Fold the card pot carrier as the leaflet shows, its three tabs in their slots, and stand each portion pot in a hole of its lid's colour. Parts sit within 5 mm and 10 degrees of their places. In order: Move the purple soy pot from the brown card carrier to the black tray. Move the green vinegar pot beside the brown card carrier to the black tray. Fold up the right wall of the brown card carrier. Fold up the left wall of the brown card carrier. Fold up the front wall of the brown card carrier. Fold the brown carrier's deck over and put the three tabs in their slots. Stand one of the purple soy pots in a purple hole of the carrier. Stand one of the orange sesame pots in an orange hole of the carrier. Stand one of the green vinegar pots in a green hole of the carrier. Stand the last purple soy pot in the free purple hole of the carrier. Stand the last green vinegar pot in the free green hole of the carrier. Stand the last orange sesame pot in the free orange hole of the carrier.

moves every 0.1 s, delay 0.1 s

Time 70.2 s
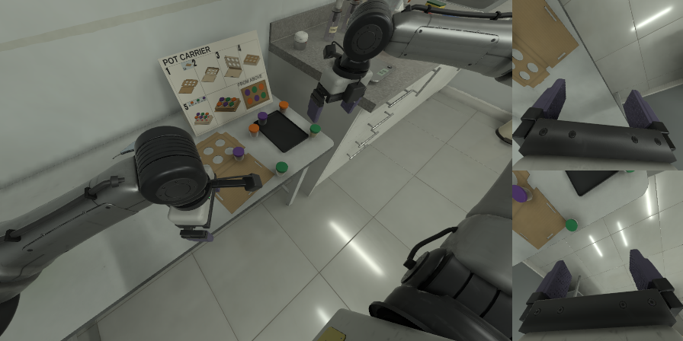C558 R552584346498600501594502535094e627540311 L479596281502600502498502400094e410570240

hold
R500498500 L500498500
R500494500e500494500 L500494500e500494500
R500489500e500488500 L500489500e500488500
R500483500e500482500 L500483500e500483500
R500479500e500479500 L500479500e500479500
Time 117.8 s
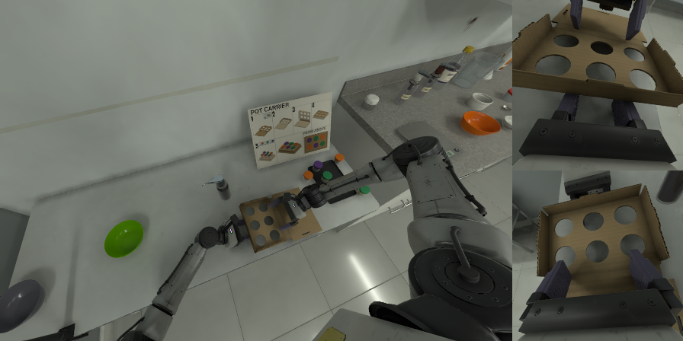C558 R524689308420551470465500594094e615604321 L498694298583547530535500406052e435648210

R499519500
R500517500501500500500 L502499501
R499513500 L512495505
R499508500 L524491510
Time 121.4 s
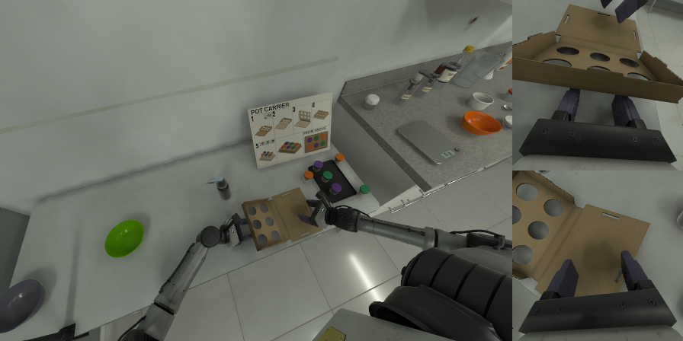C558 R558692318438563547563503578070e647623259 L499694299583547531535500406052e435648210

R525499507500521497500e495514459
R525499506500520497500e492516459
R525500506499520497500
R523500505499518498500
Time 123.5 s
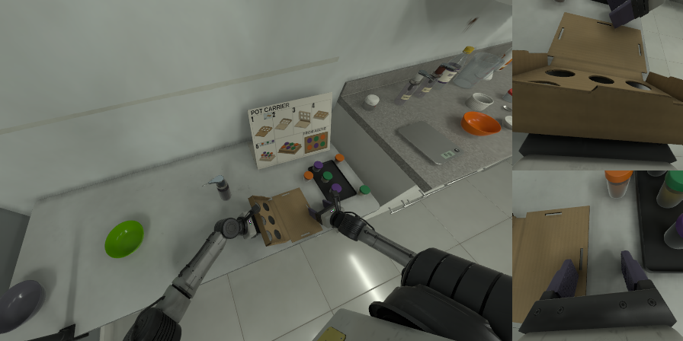C558 R572696323462566565588502548070e641633238 L517693306579554529535500406052e445645223

L518489505499500503500
L519485505499500503500
L521483507499500504518
L530483509499500502500
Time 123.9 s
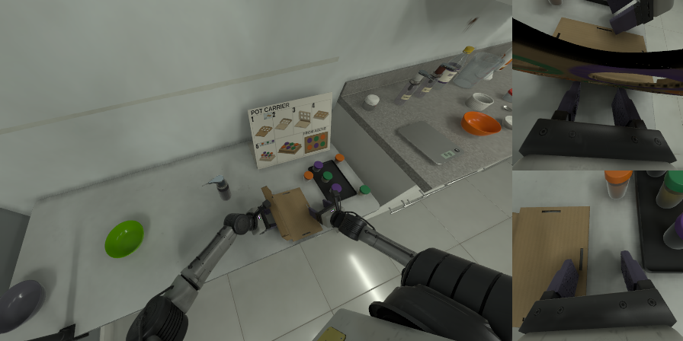C558 R572696323462566565588503548069e641632238 L524689309575559528535500406052e448642229

L532485510499500500540
L529488508500500497540
L527490508502500495536
L518495504502500496500
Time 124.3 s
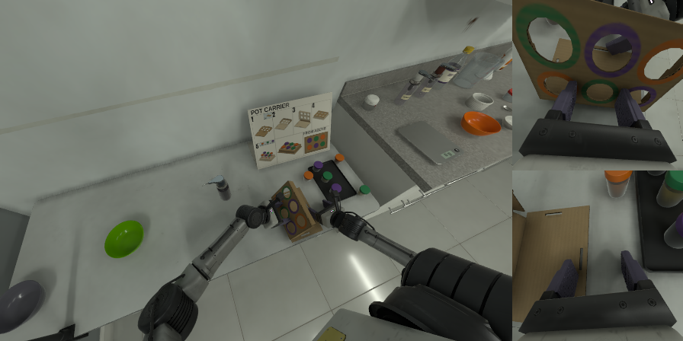C558 R572696323462566565588503548070e641632238 L536684313576558528535500406071e456640234

L507498501501500498500
hold
hold
hold
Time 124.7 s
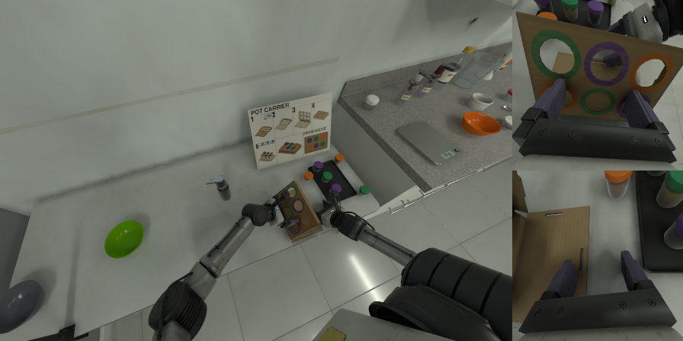C558 R572696323462566565588503548070e641632238 L539682314578556529535500406094e458641234

L500509497500500499500
L500515496e505504497
L499515496e504503498
R502507497 L498510497500500501500
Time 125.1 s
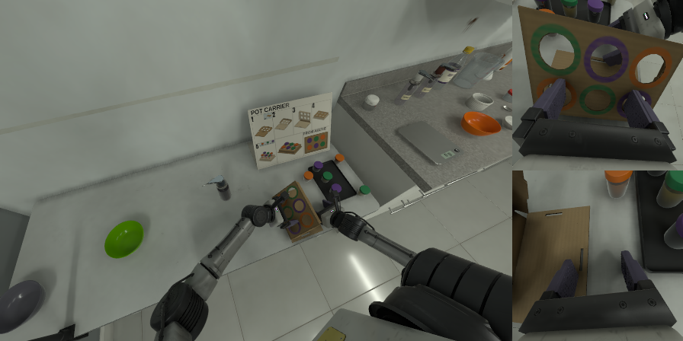C558 R572696323462566565588503548070e641632238 L539686314578555529535500406094e459642234

R502501498 L497506498500500502500
R504494495501501497500 L497505498499500504500
R515491481504505499500e495499460 L498504499
R527492465507510502500 L499504499499500503500
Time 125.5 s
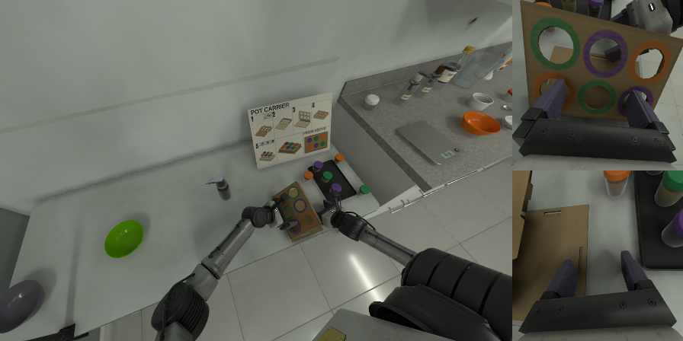C558 R574694322464566566588501547070e641632233 L539687314577557528535500406094e459641234

R528499458507511502500 L501505498
R521503464506508502500 L503507498499500502500
R510508481503505501500 L504509501499501502500
R504511493 L506510501499501502500
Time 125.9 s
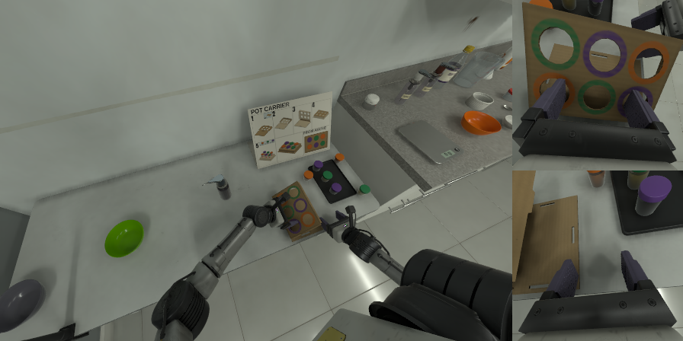C558 R583694307471559575594500535070e633631209 L540688314576559528535500406094e461640236

R500508500 L506511502499500502500
R500505500 L506511502499500503500
R500505500500500499500 L503508500499500502500
hold
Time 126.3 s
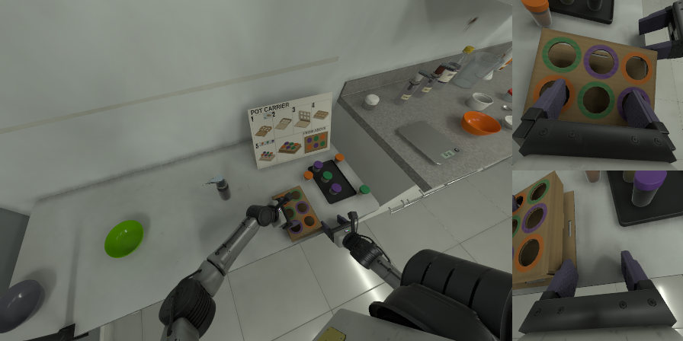C558 R584696307471559576594501534070e632631208 L542691315574561527534500406094e464640237

hold
hold
L499502499
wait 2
L501503500
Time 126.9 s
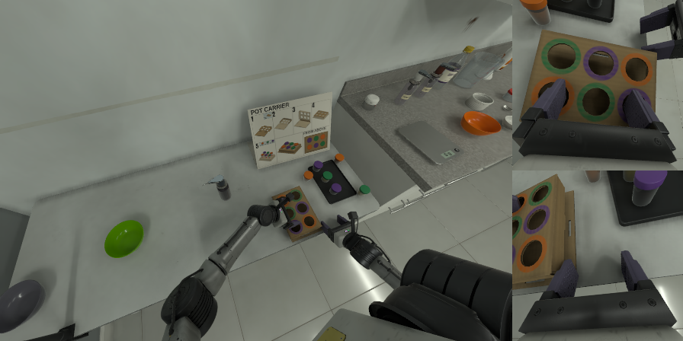C558 R584696307471558576594501535070e632631208 L542691315574562527534500406094e464640237

L502503500
L502503500
hold
hold
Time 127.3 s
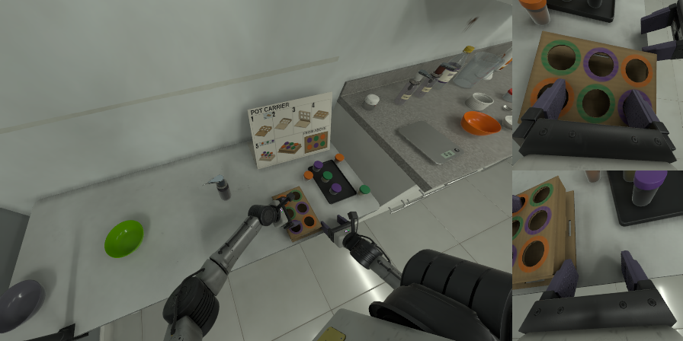C558 R584696307471558576594501535070e632631208 L543692315574562527535500406094e466640237

hold
hold
L501502500
L503502500
hold
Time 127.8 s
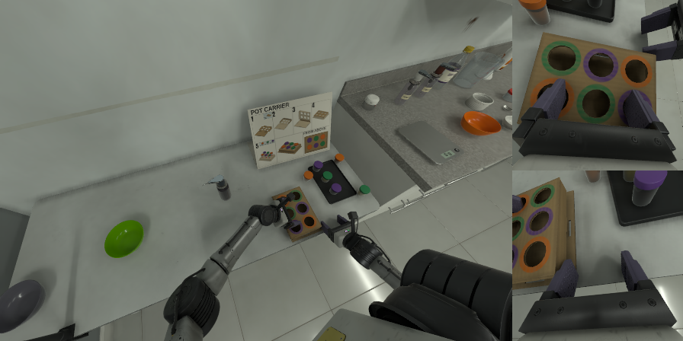C558 R584696307471558576594501535070e632631208 L544692315574562527535500406094e466640237

hold
hold
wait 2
L501502500
L502504500
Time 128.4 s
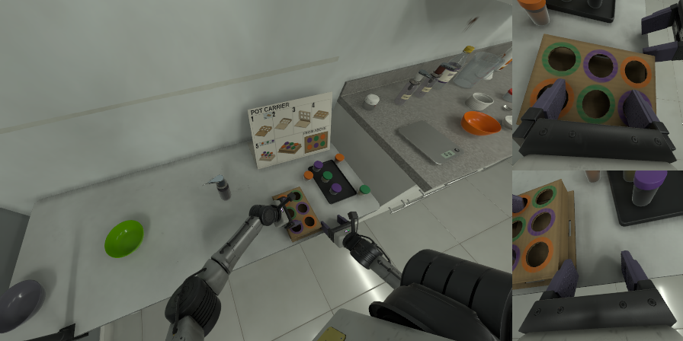C558 R584696307471558576594501535070e632631208 L544692316574562527535500406094e467640237

L502506500
L500507499
L500507499
hold
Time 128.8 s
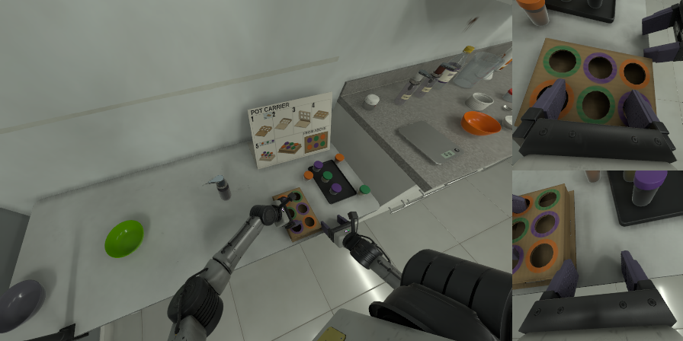C558 R584696307471558576594501535070e632631208 L545693316574561527535500406094e468640237

hold
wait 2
R500493500 L498493498
R501482501500501499492 L494479497499499501500
R503472508499503499500 L479470492500497501500e459494497
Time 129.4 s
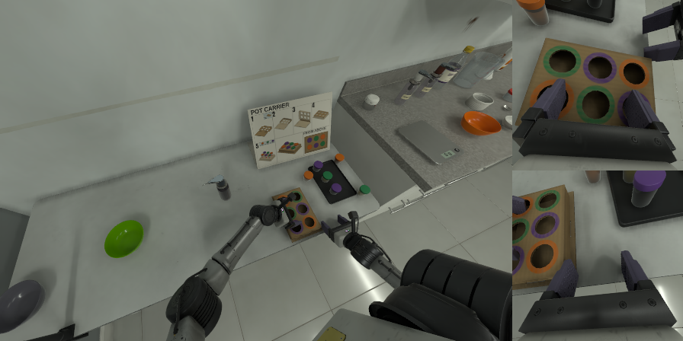C558 R584692307472559576594501534070e634630208 L544689315574562528535500406094e465640237

R505470518498506499500e510494511 L462473486500495501500e445495488
R509477532496510499500e505505521 L450479481499493501500e441497479
R512486541495514499500e500515530 L448481479499492501500e444498474
R515490546495516499500 L448484478499492501500e448498471
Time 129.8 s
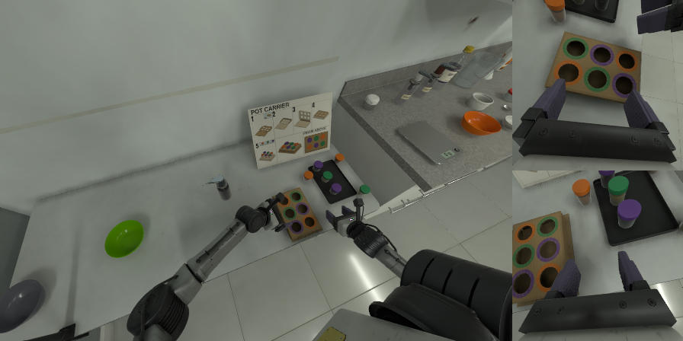C558 R588683318483563576598501522062e637631216 L526680308570563534544500410094e442638230

R516490546495517499500 L449485480500492501500e453496470
R516491545494516499500 L457488483500494500500
R515491543495516499500 L467491487499496500500
R513492536496513499500 L483496493499498500500
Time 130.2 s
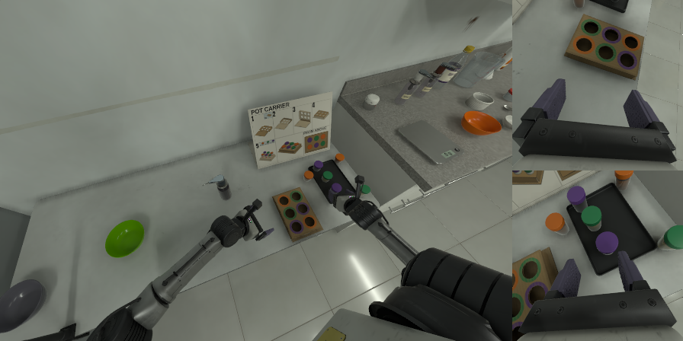C558 R594680337501569573600500499062e635638233 L508675301566564540552500414094e427637220

R509494526497510500500 L494498498500499500500
R505497513
R502499504
L500501499
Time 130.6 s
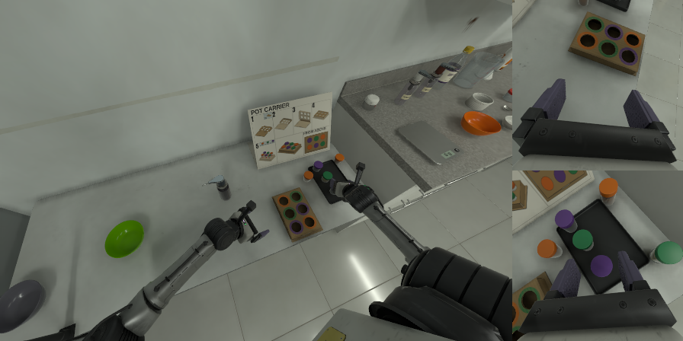C558 R596678344507571570599500490062e634640240 L507674300565564540553500415094e425637218

hold
hold
hold
R501509505e495505502
R502518509
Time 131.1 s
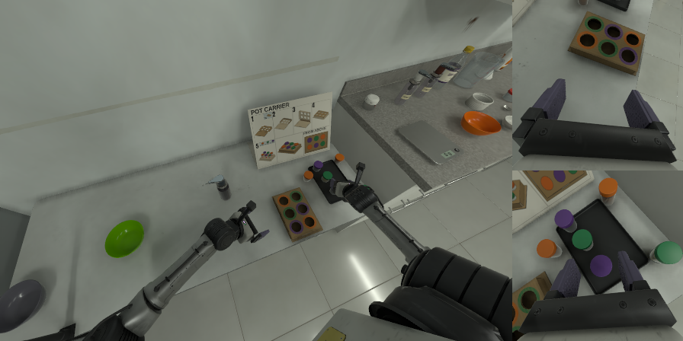C558 R596678344507571571600500490062e633641240 L507674300565564540553500415094e425637218

R501523510
R500521507500500500475
R500515503
R500508501
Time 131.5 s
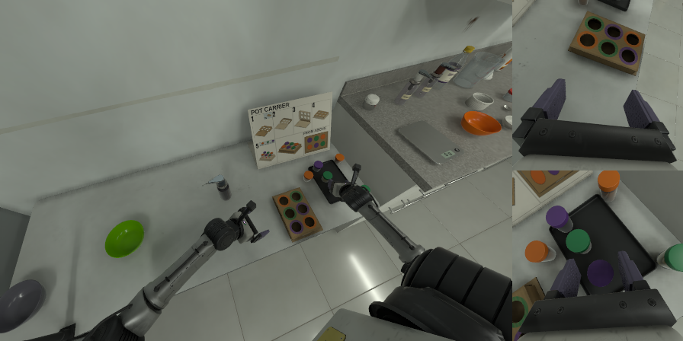C558 R597687347507571570600500490062e630643242 L507674300565564540553500415094e425637218

R501503500
hold
hold
hold
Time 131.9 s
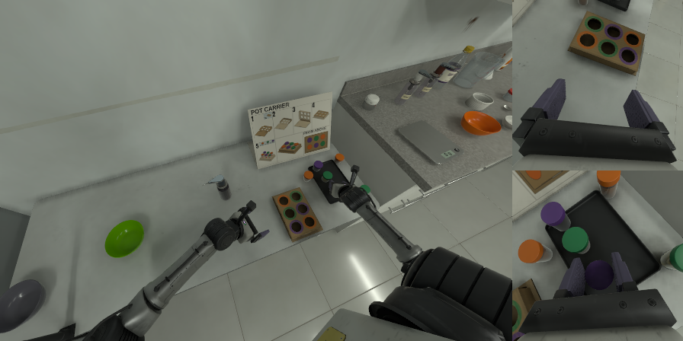C558 R597688347507571570600500490043e630643242 L507674300565564540553500415094e425637218

hold
hold
R500488500
R499475500e507494501
R497465499e508493502
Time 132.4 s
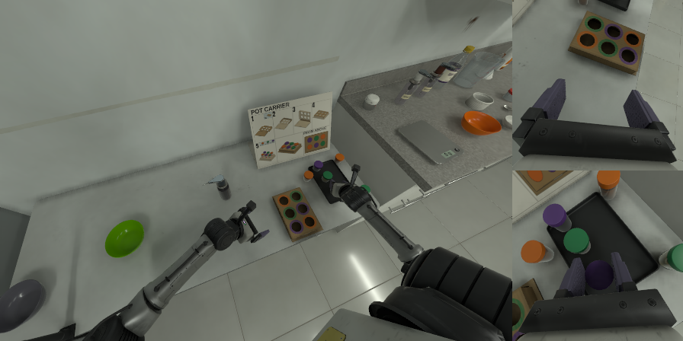C558 R597683347507571570600500490043e632642243 L507674300565564540553500415094e425637218

R492464495500502500500
R478474487500504499500 L500500500
R464489479500506500500
R455499475500508500500e464528490
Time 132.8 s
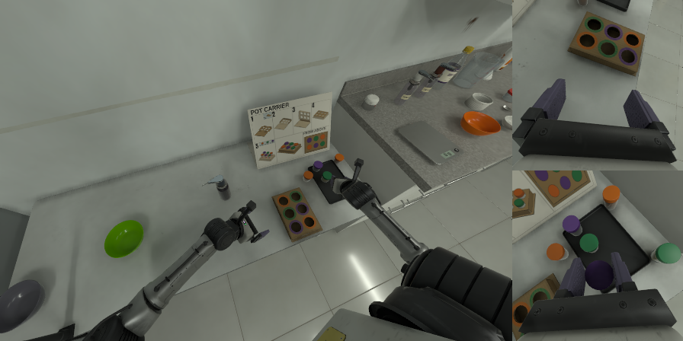C558 R589673342511571570599500485043e629644242 L507674300565564540553500415094e425637218

R454501474500508500500e458530488
R455501474500508500500e457527489
R456501474500508500500e458524489
R455501474500508500500e456521489
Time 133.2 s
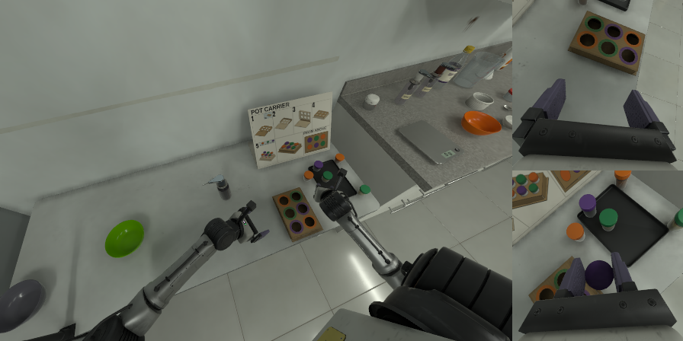C558 R571673331519571568596500474043e612655237 L507674300565564540553500415094e425637218

R457502476500507500500e457517489
R468507482500505500500
R482514490500503500500
R494519496
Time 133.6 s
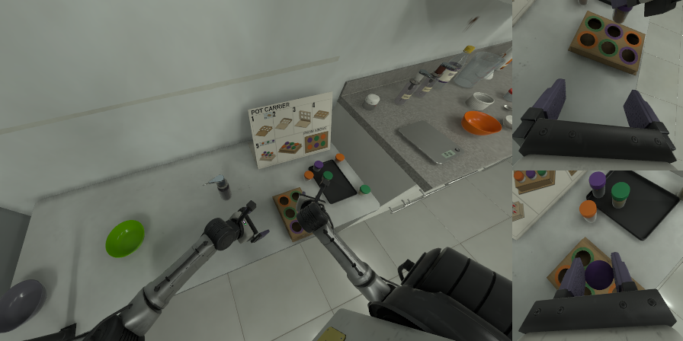C558 R557676324524570567594500466043e599660233 L507674300565564540553500415094e426637218

R499520499
R500521499
R500522500
R500519500
